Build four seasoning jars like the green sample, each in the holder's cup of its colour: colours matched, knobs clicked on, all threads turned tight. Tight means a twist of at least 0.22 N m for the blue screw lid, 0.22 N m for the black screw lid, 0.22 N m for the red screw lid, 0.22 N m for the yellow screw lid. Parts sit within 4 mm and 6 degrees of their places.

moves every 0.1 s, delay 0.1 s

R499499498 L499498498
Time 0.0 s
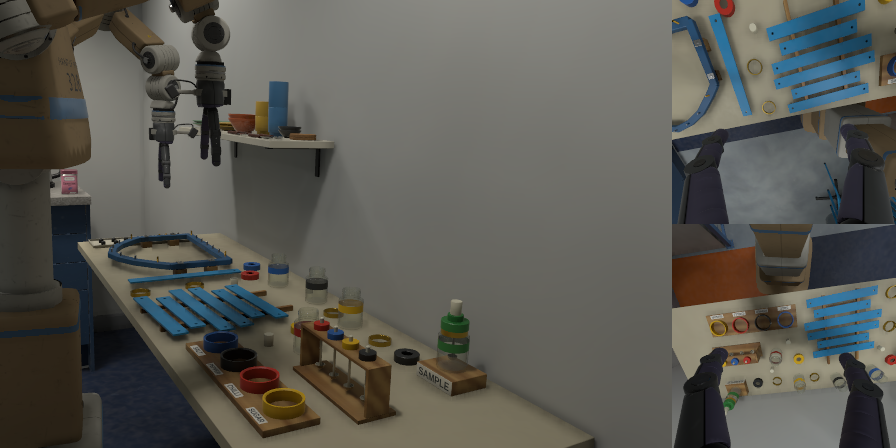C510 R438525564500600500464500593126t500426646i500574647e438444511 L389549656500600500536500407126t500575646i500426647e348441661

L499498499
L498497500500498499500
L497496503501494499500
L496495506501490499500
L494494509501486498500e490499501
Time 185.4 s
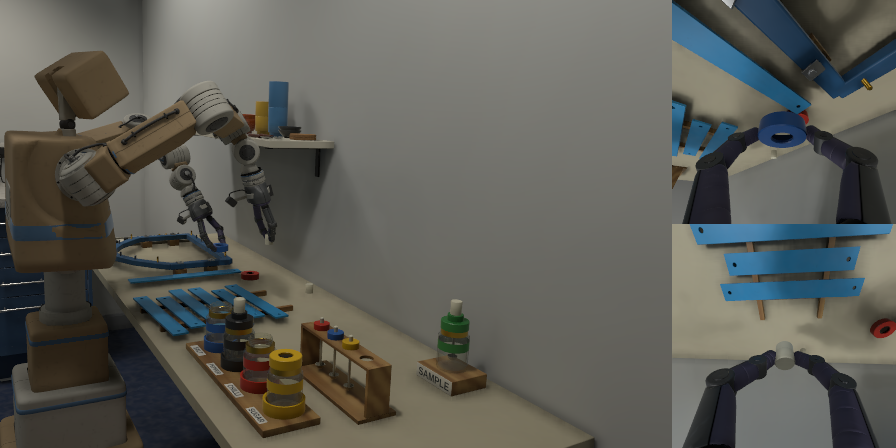C510 R459584652526596514450500587014t500485644i500516645e429502592 L413606719551585486526500596048t500531645i500466646e337522760

B492460500
Rt500538475i500447452 B491454500
B490448500
B489441500
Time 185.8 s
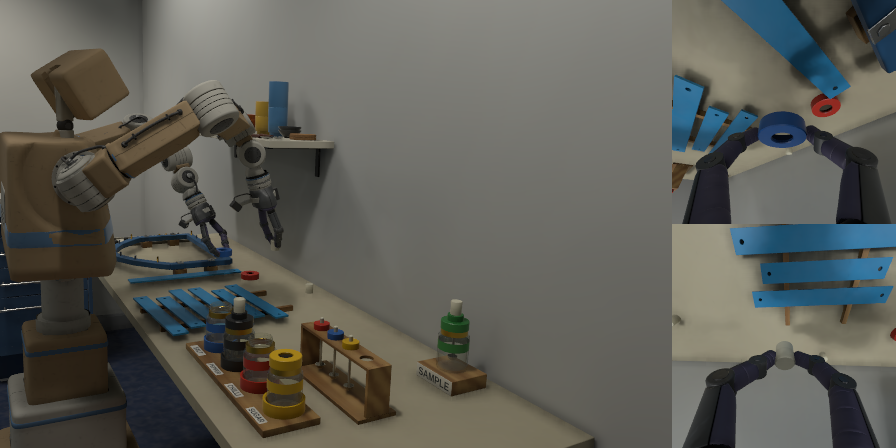C510 R465584635526596514450500587014t500485644i500516645e434502576 L419606702551585486526500596048t500531645i500466646e343522744

B488439499
B487435499
B487432500
B487431500
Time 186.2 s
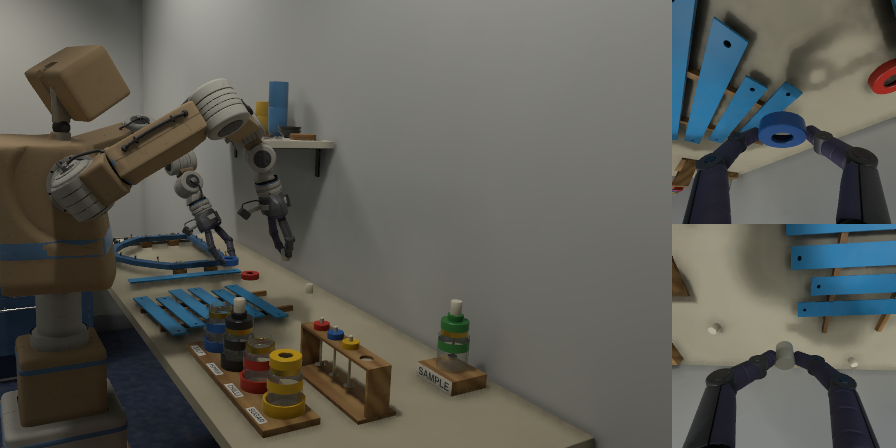C510 R474584609526596514450500587014t500485644i500516645e443502550 L428606675551585486526500596048t500531645i500466646e352522719

B486429500
B486430500
B487431500
B487433499
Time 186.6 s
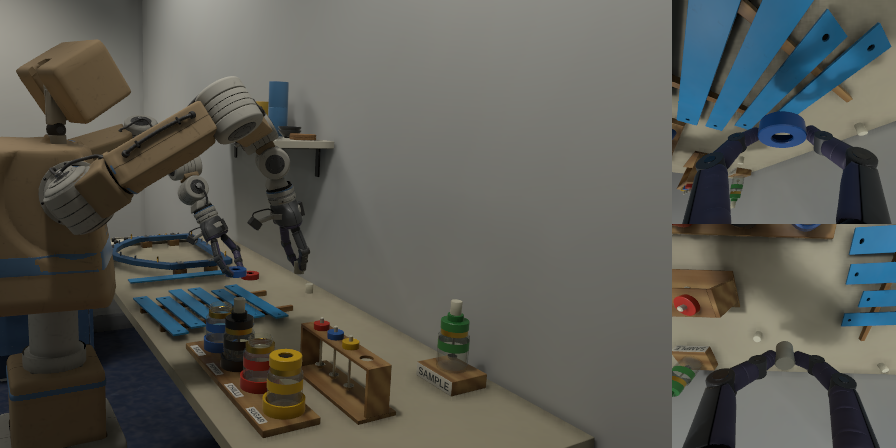C510 R484584580526596515450500587014t500485644i500516645e453502522 L438606647551585486526500596048t500531645i500466646e362522690

B488436499
B489441500
B490446500
B490452500
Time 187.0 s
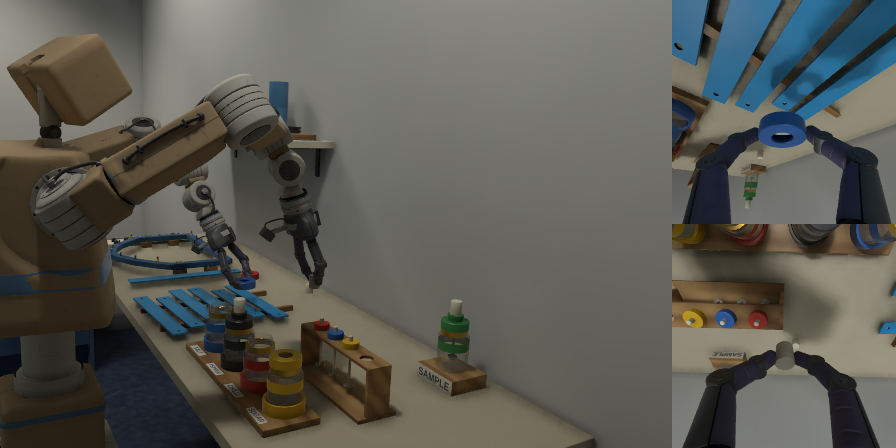C510 R494584554526596515450500587014t500485644i500516645e463502496 L448606621551585486526500596048t500531645i500466646e371522664

B491456500
B493462500
B495471500
B496478500
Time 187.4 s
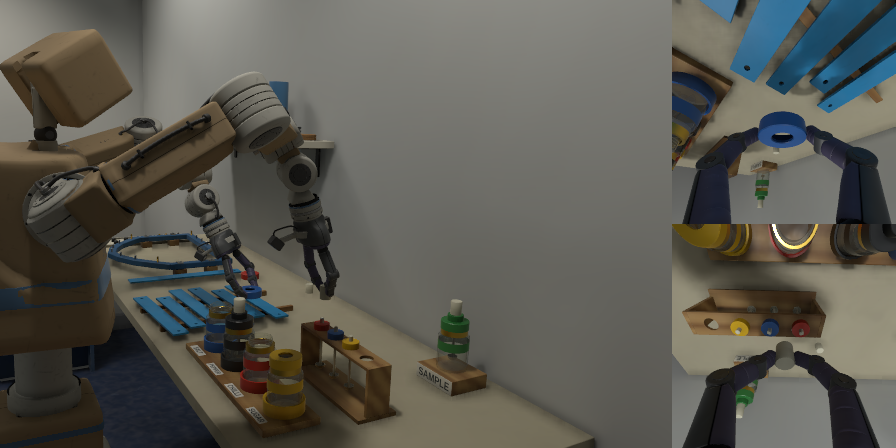C510 R499584537526596515450500587014t500485644i500516645e469502478 L453606604551585486527500596048t500531645i500466646e378522646

B497486500
hold
hold
hold
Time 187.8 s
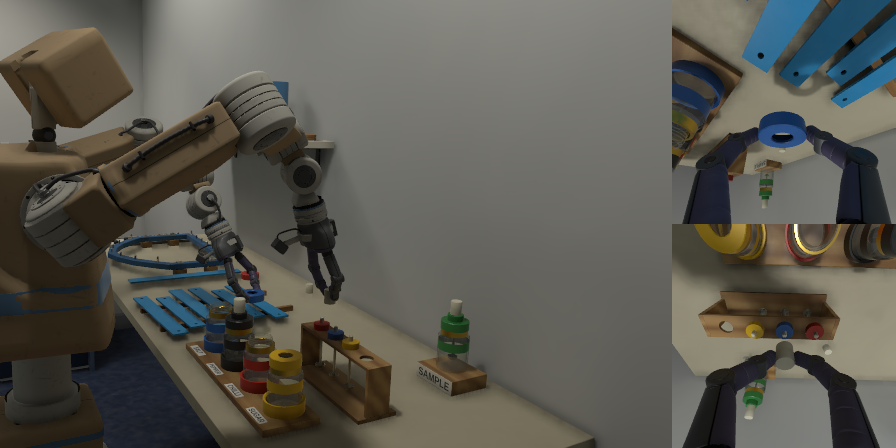C510 R501584532526596515450500587014t500485644i500516645e471502471 L455606599551585486526500596048t500531645i500466646e380522640

hold
Lt500457479
hold
hold
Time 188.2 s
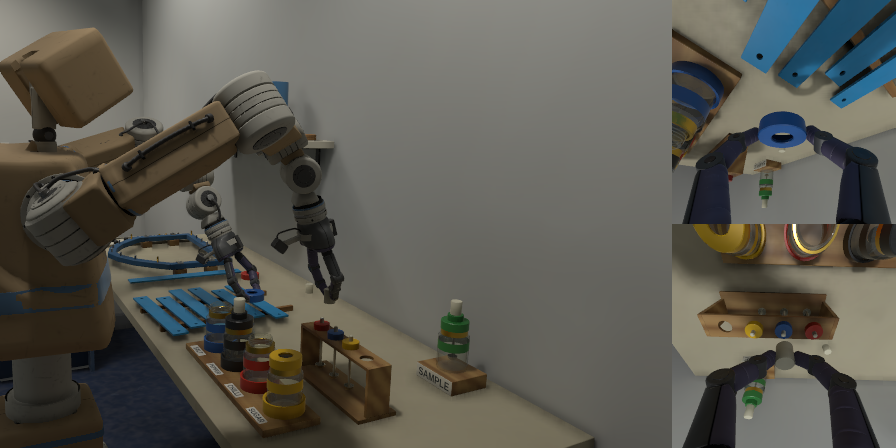C510 R501584533526596514450500587014t500485644i500516645e471502471 L455606600551585486527500596048t500531645i500466646e380522640

hold
L495484491
L490471480
L485470467500499501500
L481476458
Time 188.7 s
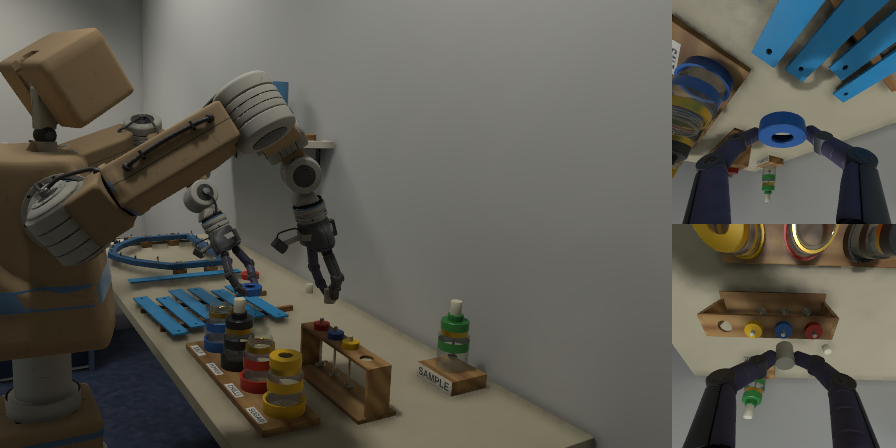C510 R501584533526596514450500587014t500485644i500516645e471502471 L454602597551585486527500596048t500531645i500466646e379518639

L479482452e516478474
L479490452e519481471
L483503462499500501500e520493474
L487513472
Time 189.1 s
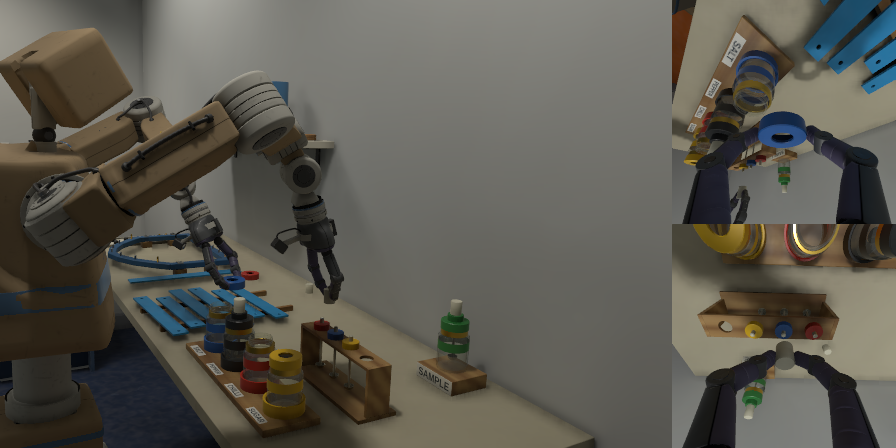C510 R501584533526596514450500587014t500485644i500516645e471502471 L446593577550585486526500597048t500531645i500466646e386509628

L493512486
hold
L498499500
hold
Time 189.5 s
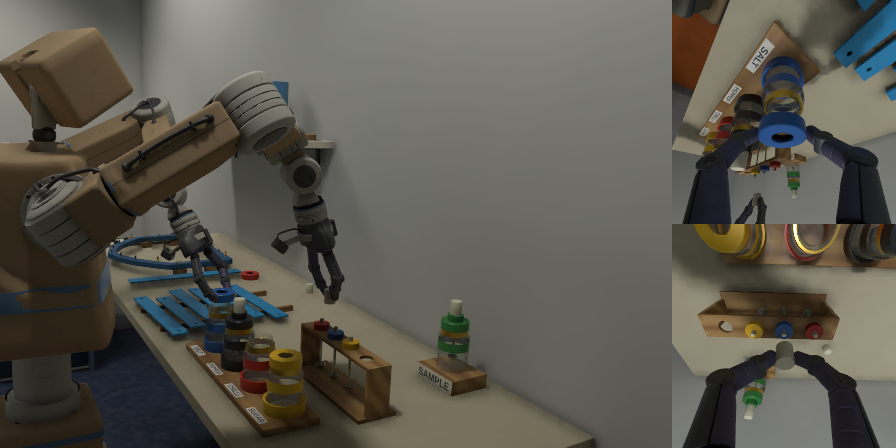C510 R501584533526596514450500587014t500485644i500516645e471502471 L443597569550586486526501597048t500531645i500466646e391510623

Rt500537476i500447451
L499501500
L498504501
L498506501
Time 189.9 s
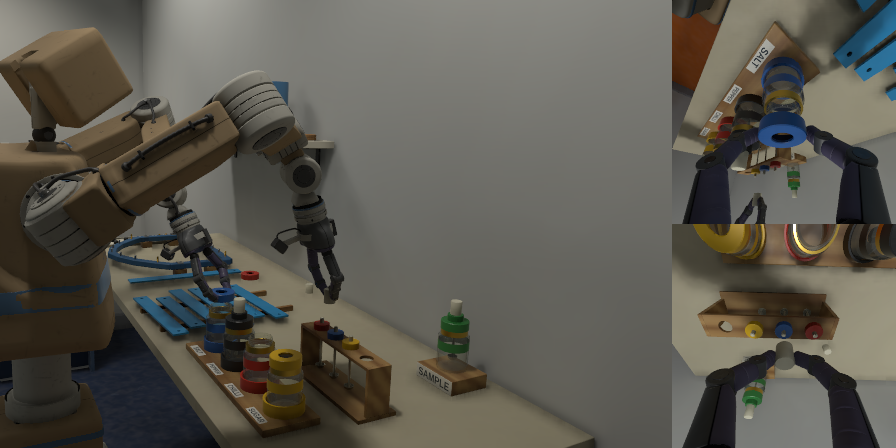C510 R501584533526596514450500587014t500485644i500516645e471502471 L443597569550586486526501597048t500531645i500466646e391510623

L498507500
L499508500
L499508500
hold
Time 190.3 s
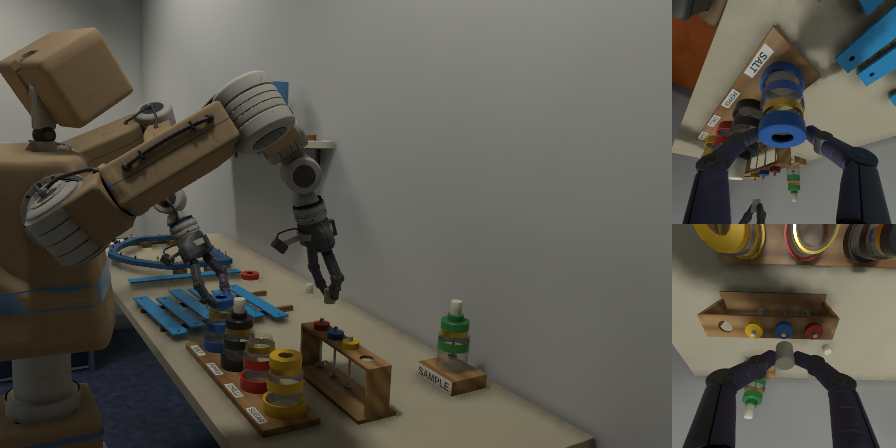C510 R501584533526596514450500587014t500485644i500516645e471502471 L442601570550586486526501597048t500531645i500466646e392513624

hold
L499499500t500466487i500551474
L499497500t500488497i500520495
Lt500501500i500499500
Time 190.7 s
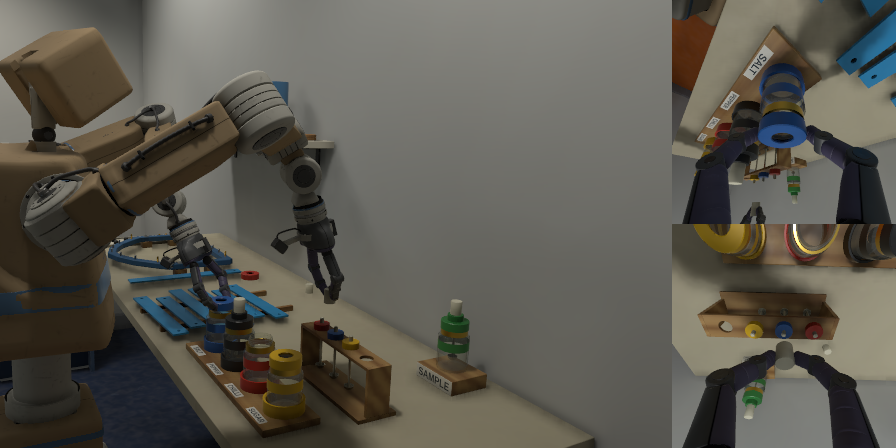C510 R501584533526596514450500587014t500485644i500516645e471502471 L442602570550586486526501597048t500531645i500466646e393513624

L499497499500498500500t500503500i500497500
L499497499496490505500t500504500i500496500
L500497499492480510500t500507500i500495500
L500498499489470515500t500506501i500495500
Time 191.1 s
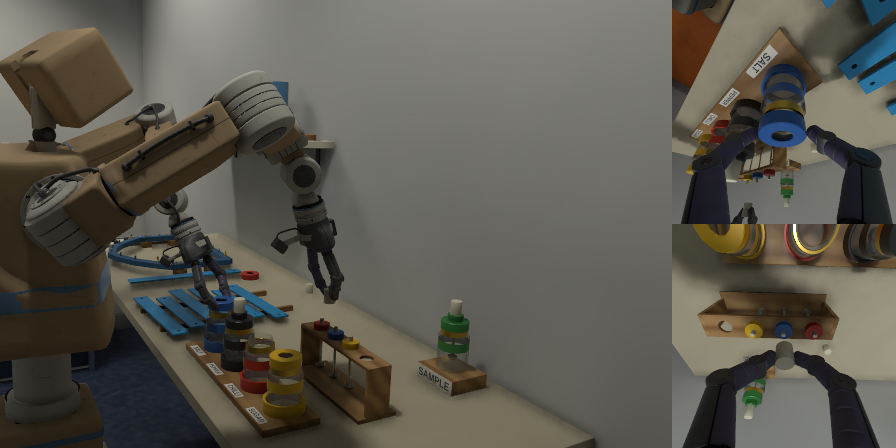C510 R501584533526596514450500587014t500485644i500516645e471502471 L442601570547587487516506599057t500535645i500462647e393513623

L500498499487461519500i500498500e508496485
L501498498488457519500
L501498498490454519500i500501500
L500498499493453518500
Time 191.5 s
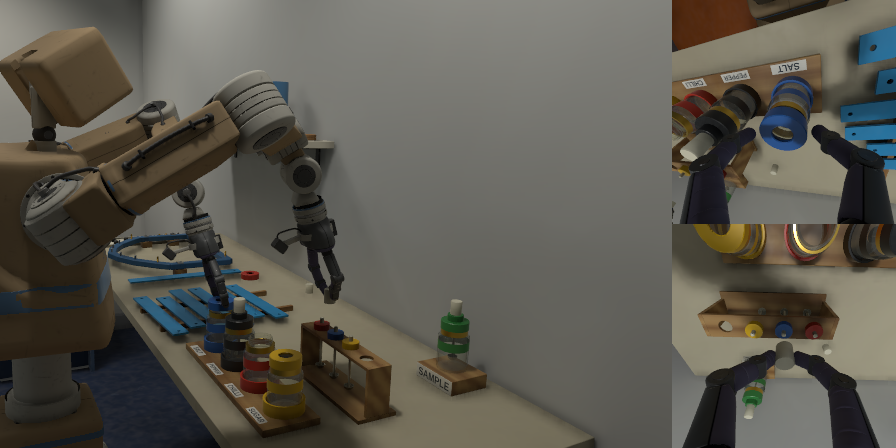C510 R501584533526596514450500587014t500485644i500516645e471501471 L443601569529595492456520588065t500540646i500459647e396511617

L500498499496453518500
L501498499498456516500
L501498499500460513500
L500499499501471509500e508503481
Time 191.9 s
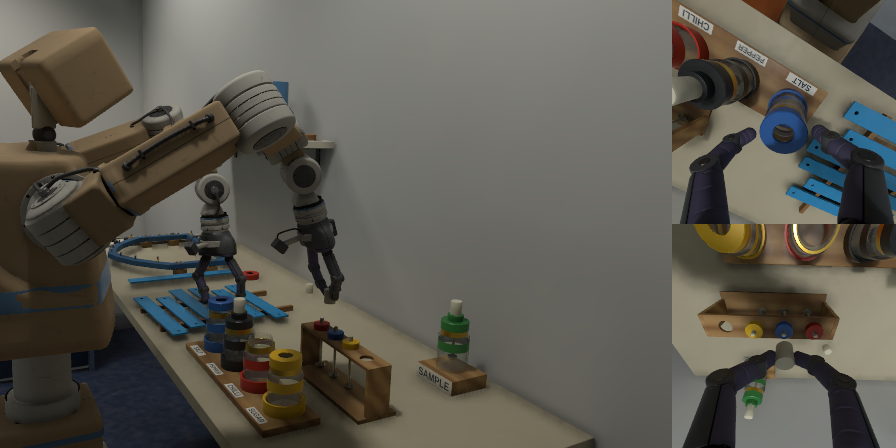C510 R501584533526596514450500587014t500485644i500516645e471501471 L443601569507600498408507539064t500541646i500460647e402514609

L499499499501482505500
L498498500501492502500e501497492
hold
hold
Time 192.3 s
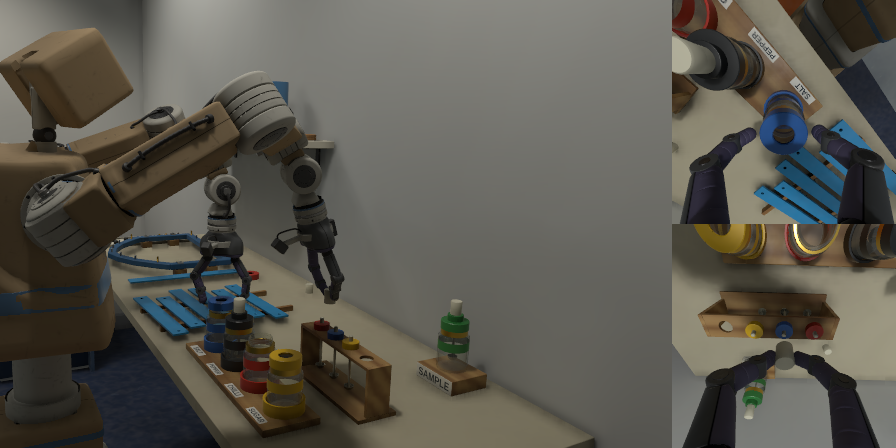C510 R501584532526596515450500587014t500485644i500516645e471502471 L443601569500600500401500517064t500541646i500460647e404514603

hold
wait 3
L498500501
hold
hold
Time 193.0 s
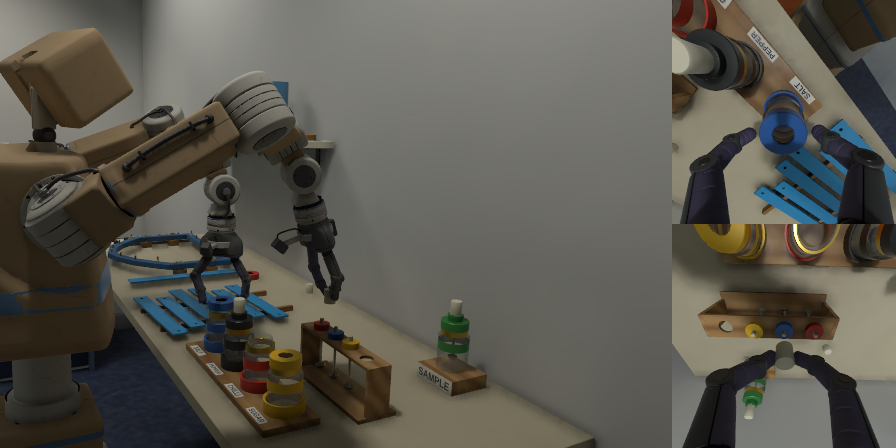C510 R501584533526596515450500587014t500485644i500516645e471502471 L443601569500600500402500517064t500541646i500460647e404514603

hold
Lt500488500i500512500
hold
Lt500496499i500507499
Lt500482495i500529492
Lt500465485i500551475
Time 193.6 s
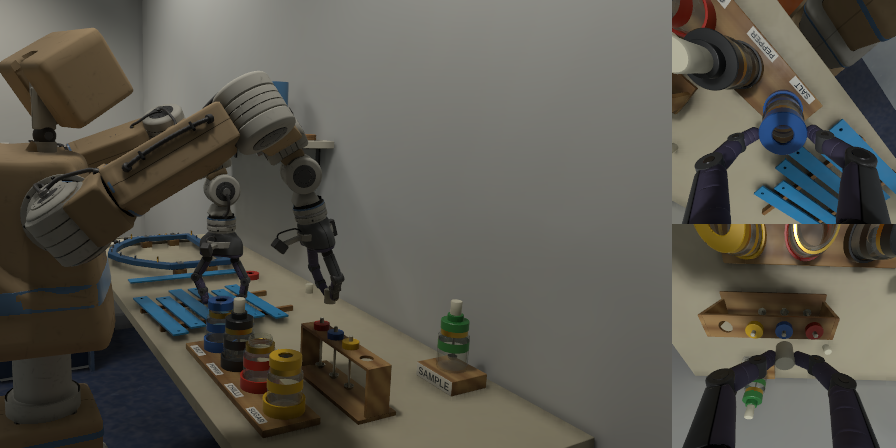C510 R501584533526596515450500587014t500485644i500516645e471502471 L443601569500600500402500517053t500534646i500465647e404514603

Lt500454477i500561461
L498499501500506500500t500455477
L499500501500517500500t500454476i500562459
L499502500500531500500t500455477
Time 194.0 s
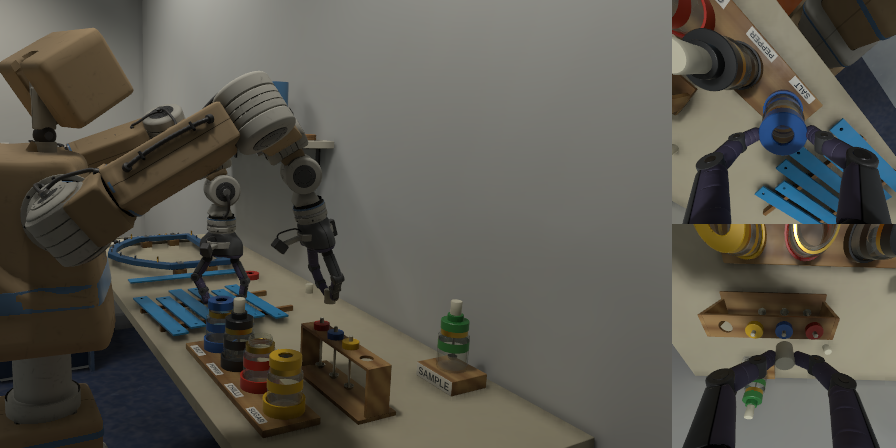C510 R501584533526596515450500587014t500485644i500516645e471502471 L443601569500600500402500521048t500531645i500467646e404514603

L499503500500547500500
L499504501500556500500e498492494
L499504500500560500500e497489492
L499503500500561500500
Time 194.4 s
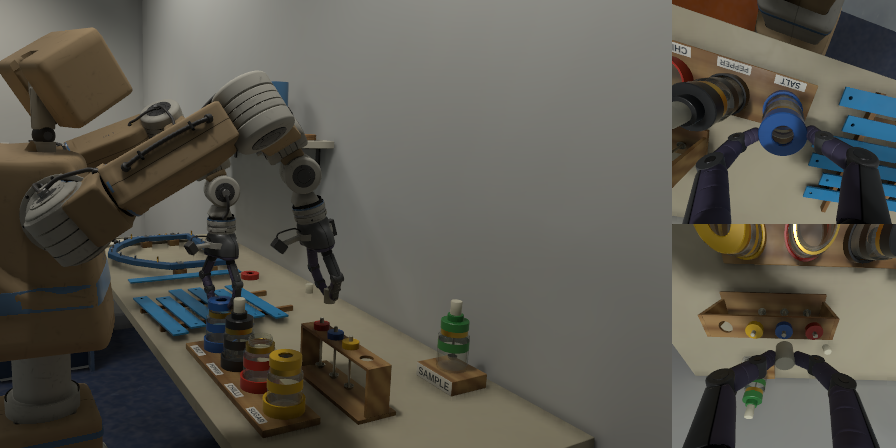C510 R501584533526596515450500587014t500485644i500516645e471502471 L443602569500600500431500573048t500531645i500467646e403511602

L499503500500561500500
L499503500500561500500
L499503500500562500500e498492489
L499503499501561500500
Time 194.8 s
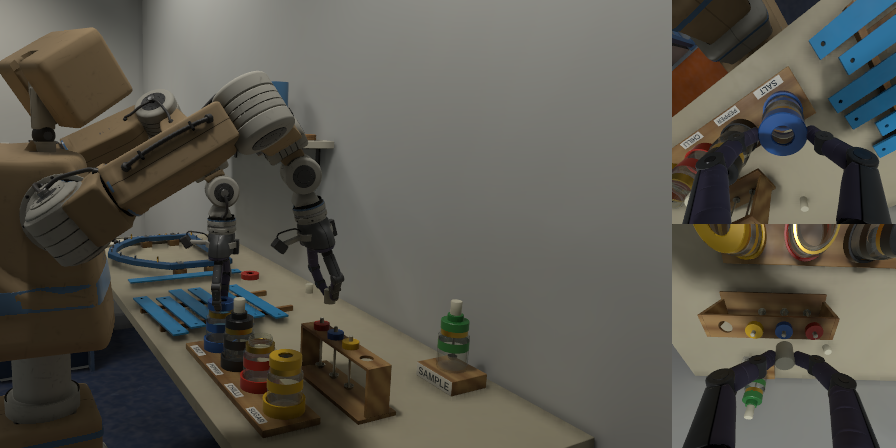C510 R501584533526596514450500587014t500485644i500516645e471502472 L443602569500600500513500599048t500531645i500467646e402506599

L498503499501561500500
L498503500500559500500e501500496
L498503500500560500500e503504500
L498503500500561500500e503505501
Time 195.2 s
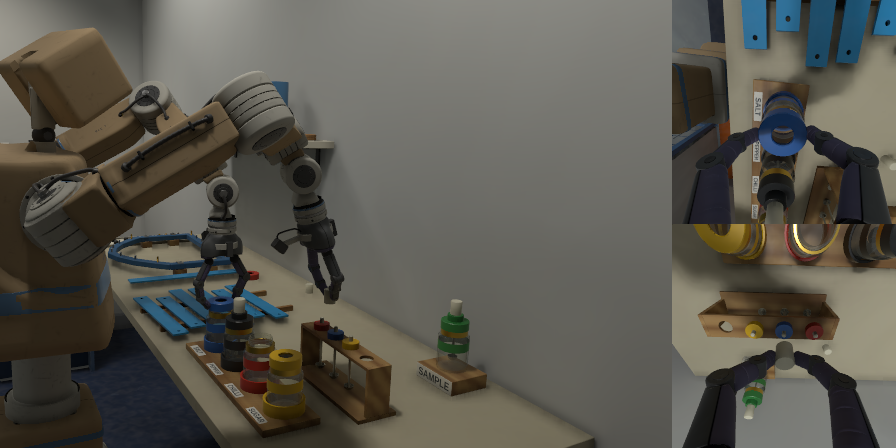C510 R501584533526596514450500587014t500485644i500516645e471502471 L443602569500600500578500563048t500531645i500467646e401503595

Rt500537477i500447450 L498503500500561500500
L498503500500560500500e502502498
L498503500500561499500e503504501
L498503500500561499500e502504501
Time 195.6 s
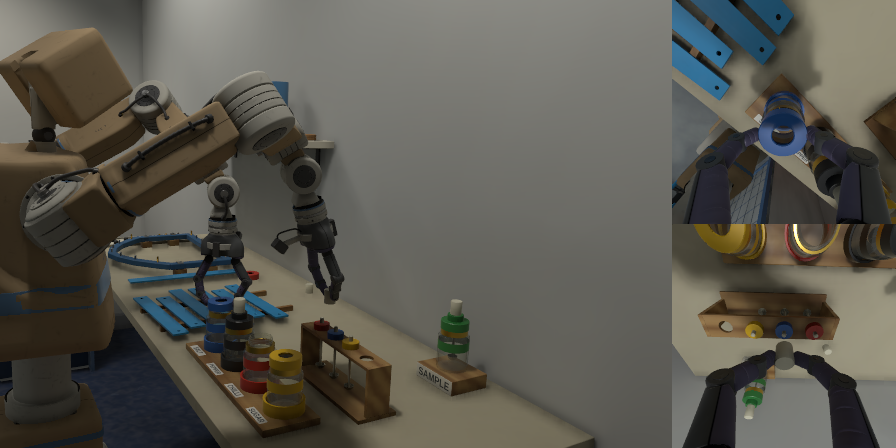C510 R501584532526596515450500587014t500485644i500516645e471502471 L443602569500600500595500469048t500531645i500467646e401503595

L497503500500560500500e502503500
L498503501500560500500e502504501
L498503501500560500500e502504501
L498503501500561500500e502504501
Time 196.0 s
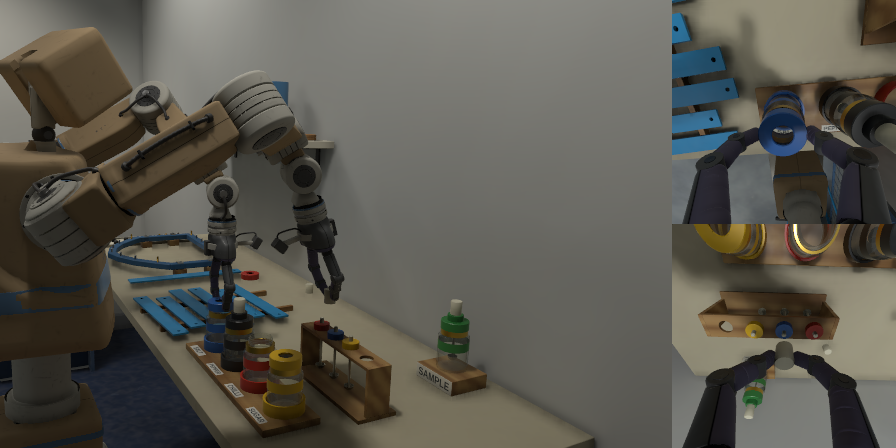C510 R501584532526596515450500587014t500484644i500516645e471502472 L443602569500600500537500407048t500531645i500467646e401503595

L498503501500559500500e502503501
L498503501499559500500
L498503501499560500500
L498503501500547500500
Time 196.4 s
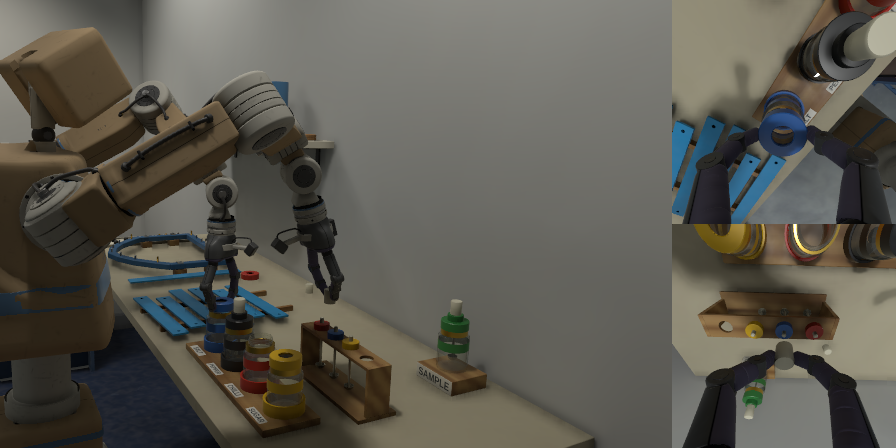C510 R501584532526596515450500587014t500484644i500516645e471502472 L443602569500600500451500413048t500531645i500467646e401502595

L498503501500524500500
hold
hold
L499500501t500465485i500552474
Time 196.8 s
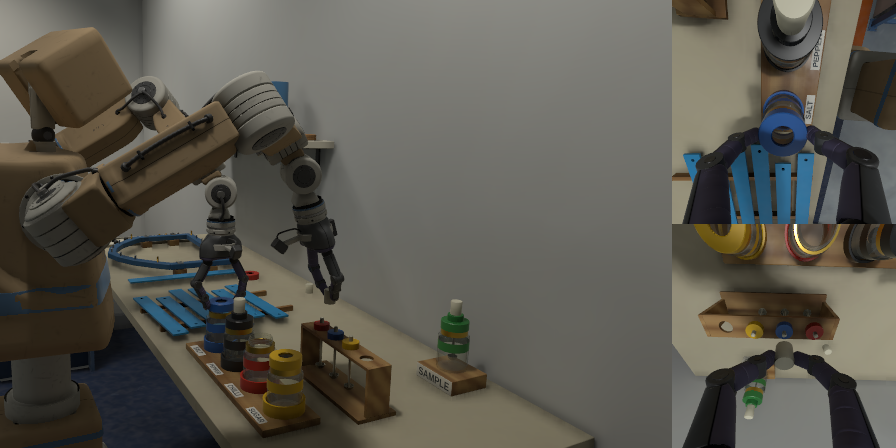C510 R501584532526596515450500587014t500484644i500516645e471502472 L443603569500600500419500441048t500531645i500467646e400500593

L499497501500499500500t500487497i500520496
L499497500500493500500t500501500i500499500
L498498500500484500500t500503500i500497500
L498498500500467500500t500505500i500496500
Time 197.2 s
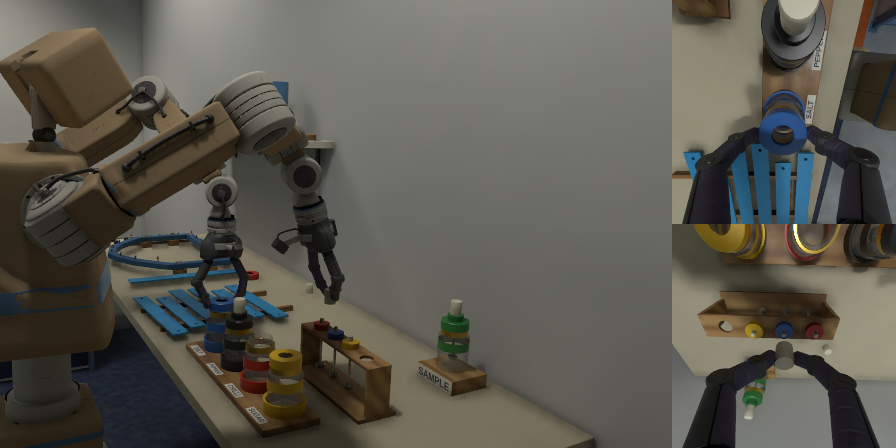C510 R501584533526596514450500587014t500484644i500516645e471502471 L443602569500600500422500438051t500533645i500465647e399500593

L498498501500451500500t500507500i500495500
L499499500500443500500t500506501i500496500
L499499500500442500500t500503501i500498500
L499499500500442500500
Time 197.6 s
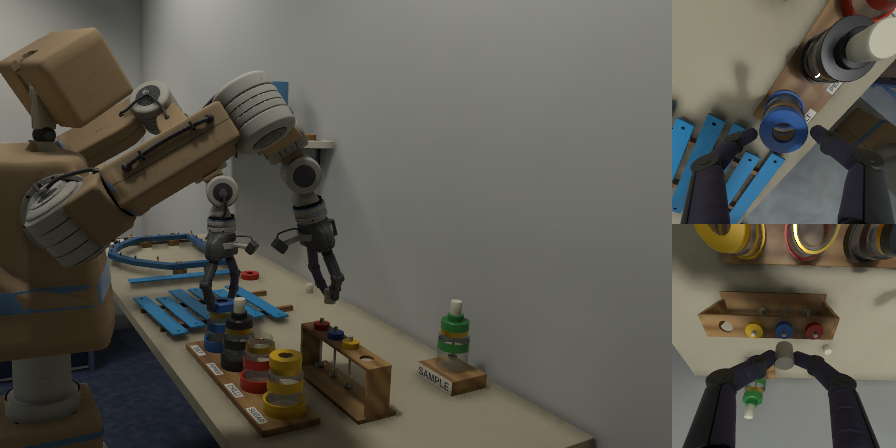C510 R501584533526596515450500587014t500484644i500516645e471502471 L443602569500600500474500404063t500540645i500460646e401503596

L498499500500443500500
L498499501500442500500
L498499501500441499500
L498499500500442500500
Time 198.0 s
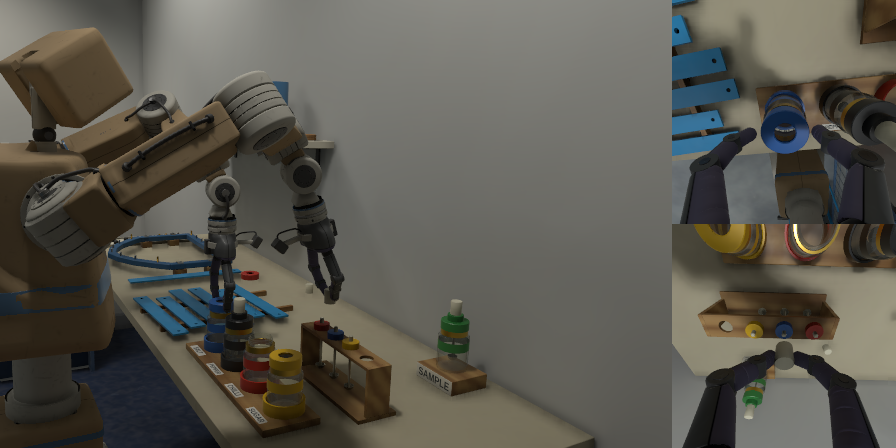C510 R501584533526596515450500587014t500484644i500516645e471502471 L443602569500600500555500416064t500540646i500460646e403508600

L498499500500441500500
L499499500500442500500
L499499500500442500500e503508502
L498499500500443500500e501502499
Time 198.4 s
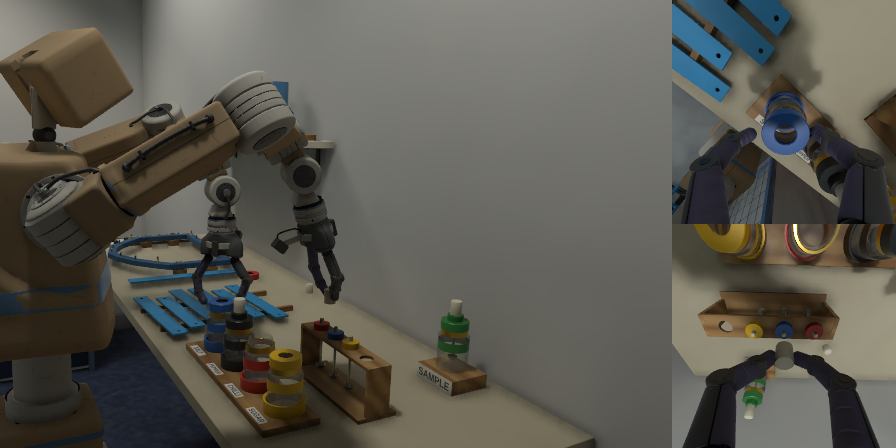C510 R501584533526596515450500587014t500484644i500516645e471502471 L443602569500600500599500488064t500540646i500460646e404513603

L498499500500442500500e501500497
L498499500500443500500e501501499
L499499500500442500500e501500498
L499499500500442500500e501501499
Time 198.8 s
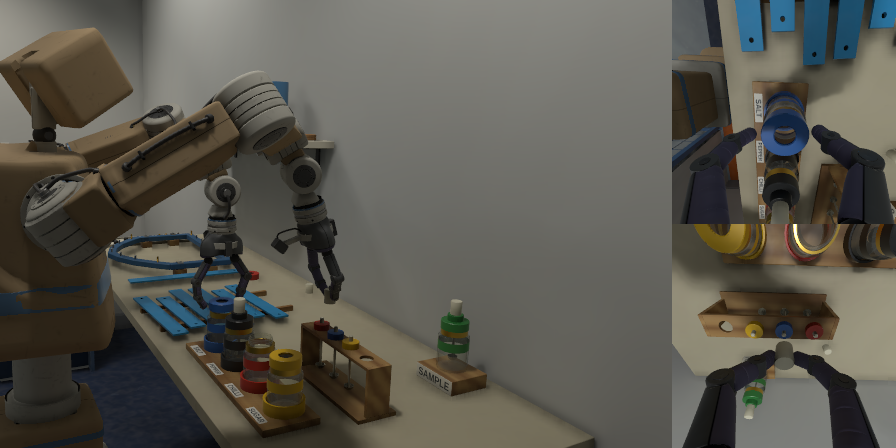C510 R501584533526596515450500587014t500484644i500516645e471502471 L443602569500600500575500566064t500540646i500460646e404514603

L498499501500446500500e500500499
L498499501500465500500
L498499500500486500500
hold
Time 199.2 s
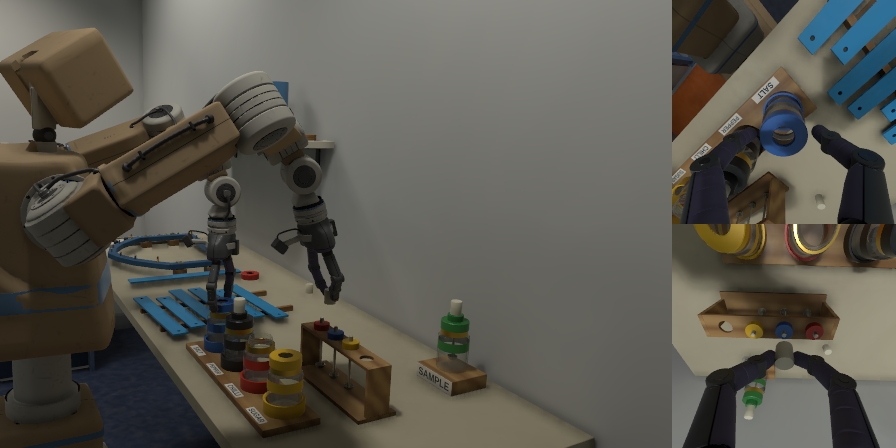C510 R501584533526596514450500587014t500484644i500516645e471502471 L443602569500600500514500599064t500540646i500460646e404513603

hold
Lt500494500i500506500
Lt500496500
Lt500480496i500529493
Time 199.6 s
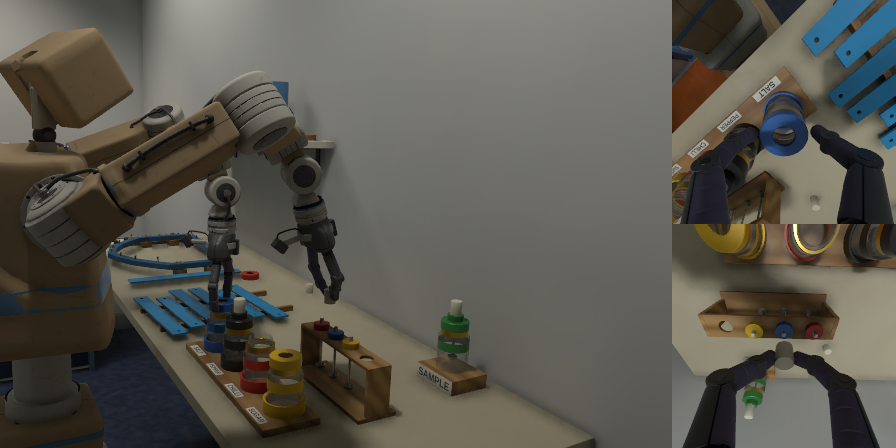C510 R501584533526596515450500587014t500484644i500516645e471502471 L443602569500600500512500599058t500538646i500462646e404513603

Lt500495500i500505500
Lt500493499i500510498
Lt500474492i500536487
Lt500459481i500556468
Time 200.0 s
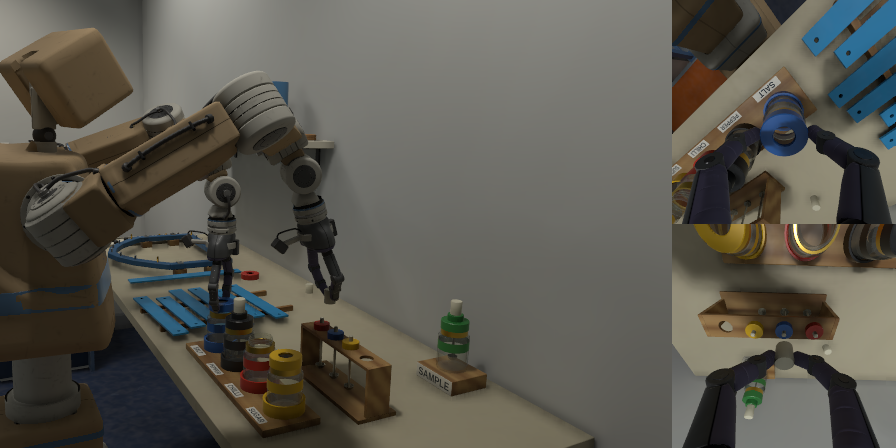C510 R501584533526596515450500587014t500484644i500516645e471502471 L443602569500600500512500599051t500534646i500466646e404513603

Lt500454477i500560460
L499498501500502500500t500454476i500561459
L499500501500511500500t500455477
L498501501500523500500t500456478
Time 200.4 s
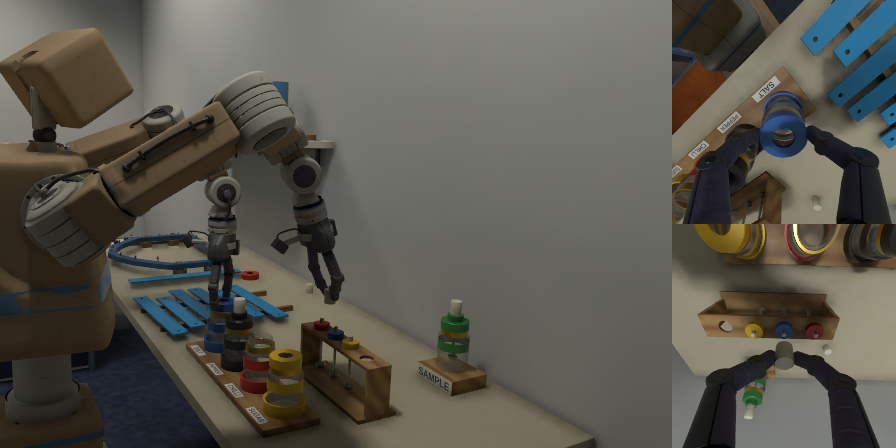C510 R501584533526596515450500587014t500484644i500516645e471502471 L443602569500600500515500599047t500531645i500468646e404514603

L498502500500538500500i500561460
L499504500500550500500e498492494
L499504500500556500500
L499503500500557500500
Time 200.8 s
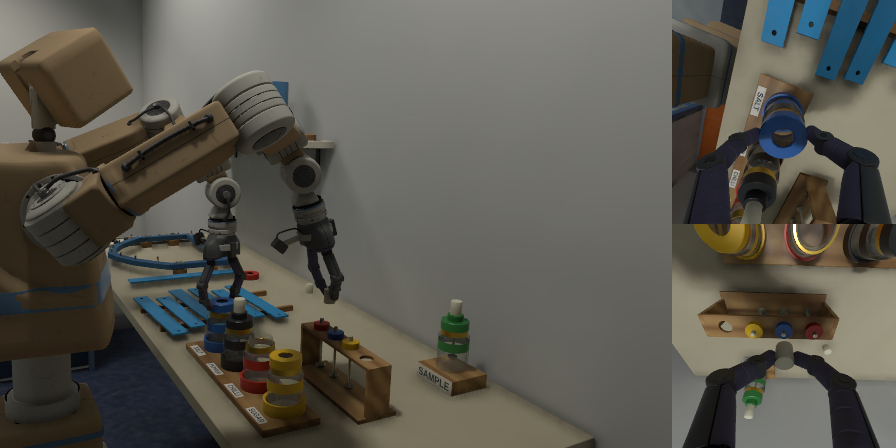C510 R501584533526596514450500587014t500484644i500516645e471502471 L443603570500600500560500580047t500531645i500467646e404511601

L499503500499557500500
L499503500499557500500
L499503500500558500500
L498503499500558500500e498492487
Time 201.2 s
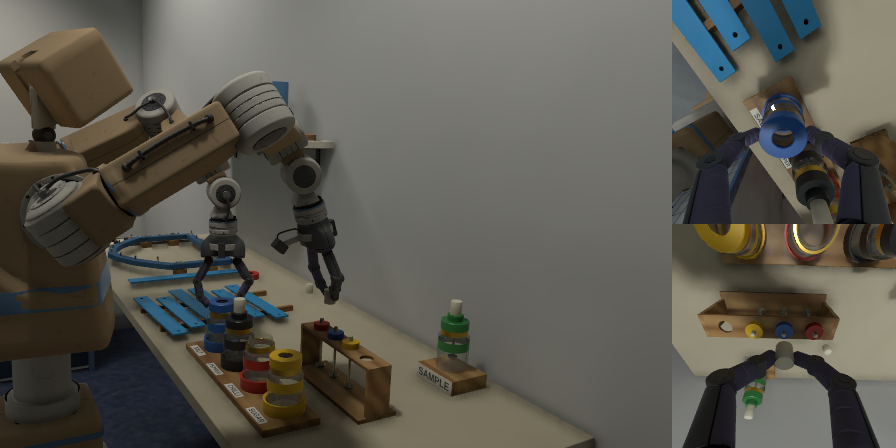C510 R501584533526596514450500587014t500484644i500516645e471502471 L444603570500600500600500499047t500531645i500467646e402507599

L498503499500557500500e500496492
L498503500500558500500
L498503500500558500500e502503498
L497503500500557500500e503506501
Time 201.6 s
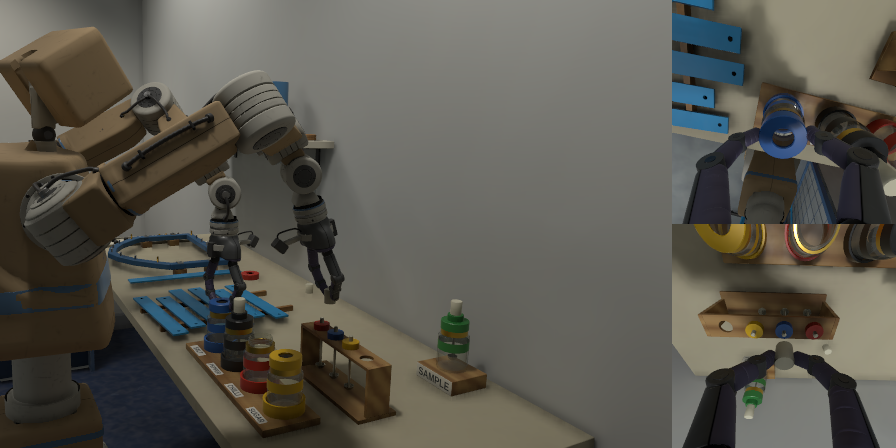C510 R501584532526596515450500587014t500484644i500516645e471501471 L444603569500600500567500425047t500531645i500468646e401503595

L497503500500558500500e503505500
L497503500500558500500e503503498
L497503500501558500500e503505499
L497503501501558500500
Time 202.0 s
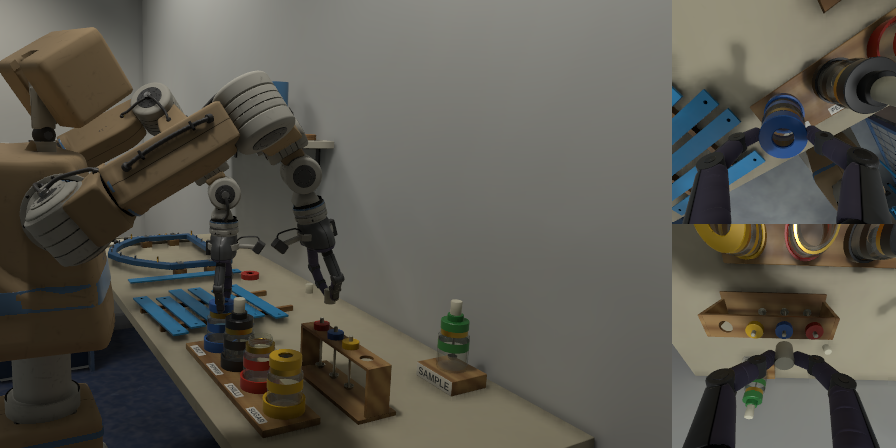C510 R501584532526596515450500587014t500484644i500516645e471502471 L444603569500600500489500401047t500531645i500468646e401504595

L497503501500558500500
L497503501500554500500
L498503501501534500500
L498503502501513500500
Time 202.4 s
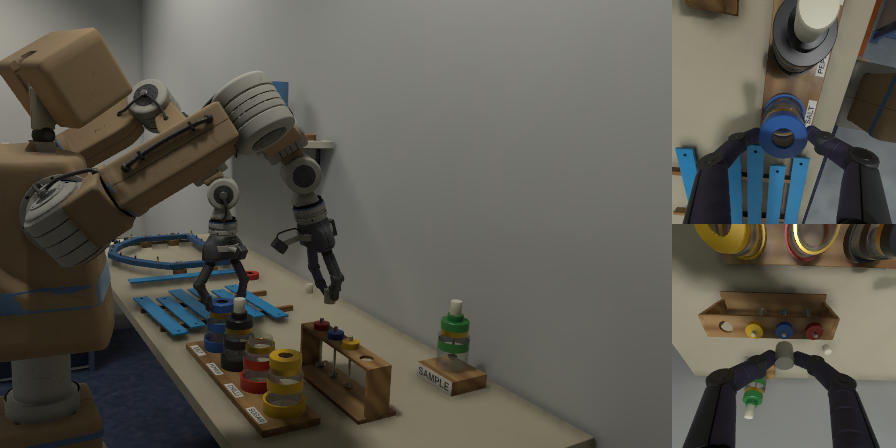C510 R501584532526596515450500587014t500484644i500516645e471502472 L444603568500600500422500437047t500531645i500468646e400502593

hold
hold
L499500502t500465486i500551474
L499497502500498500500t500487497i500520495
L498497502500493500500t500501500i500499500
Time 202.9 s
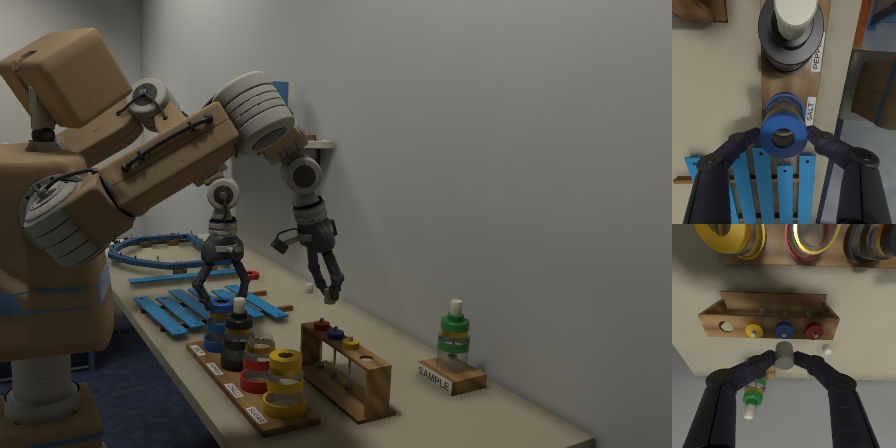C510 R501584532526596515450500587014t500484644i500516645e471502472 L444603568500600500419500442047t500532645i500468646e400501592

L498498501500484500500t500503500i500497500
L498498500500468500500t500504500i500496500
L497499501500452500500t500506500i500494500
L497499501500444500500t500506501
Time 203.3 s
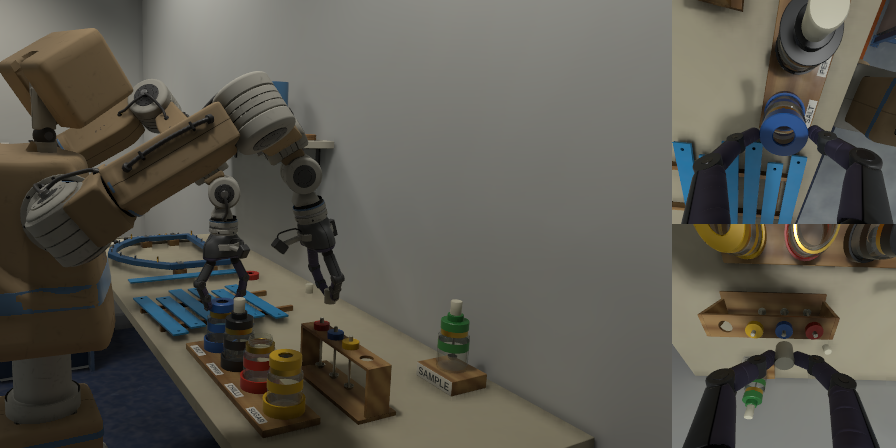C510 R501584533526596515450500587014t500484644i500516645e471502471 L444602569500600500435500424055t500536645i500464646e400502594

L497499501500443500500t500503501i500497500
L497499501501443500500
L498499500501443500500
L498499500500442500500
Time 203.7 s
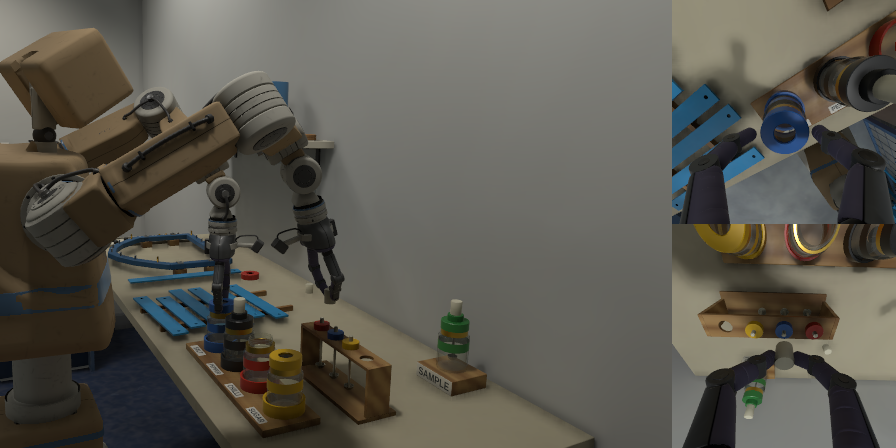C510 R501584533526596515450500587014t500484644i500516645e471502471 L443602569500600500512500401064t500541646i500460646e402506598

L499499500500443499500
L498499500500444500500
L498499500500443500500
L498499500500442500500
